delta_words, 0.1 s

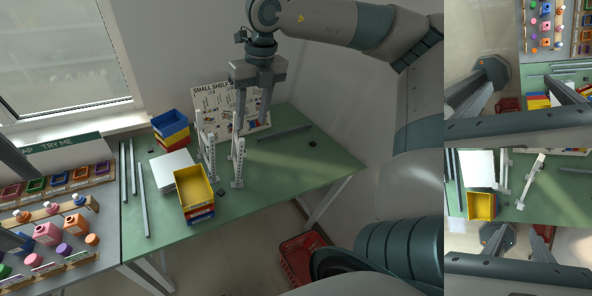R 82 323 431, 0 100 -1, 95 0 31, 55. L -341 295 162, 0 100 0, -43 0 90, 128. Base. Head -26 45. Camera 703, 0 71 71, 100 0 0

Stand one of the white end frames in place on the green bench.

R left 9 down 30 away 64 cw 8 close 10 L right 0 B500500500
